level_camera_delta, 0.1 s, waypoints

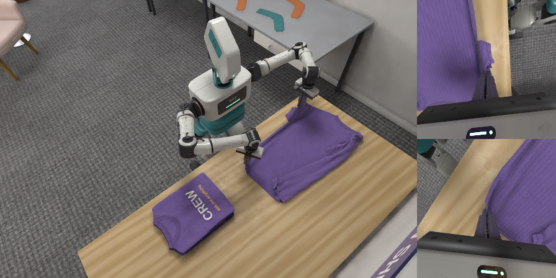R 101 1273 732, -7 99 10, 93 10 -35, 3. L 444 1218 1070, -3 100 4, -60 -5 80, 3. Base. Camera 2097, -7 82 57, 100 8 0

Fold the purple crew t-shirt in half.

R502497498501503502498 L507492491495500496497 B500500500
